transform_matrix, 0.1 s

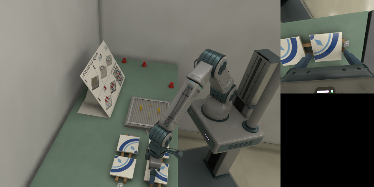R 538 284 43, 1 0 -100, 42 91 0, 110. Base. Camera 809 797 915, -26 -74 -62, -96 27 7
matrix: -0.905 0.425 0.008 0.538 0.425 0.905 -0.001 0.284 -0.008 0.003 -1.000 0.043; gripper: 0.110
base: 0.000 0.000 0.000

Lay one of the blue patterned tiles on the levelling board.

matrix: -0.905 0.425 0.009 0.538 0.425 0.905 -0.001 0.284 -0.008 0.003 -1.000 0.037
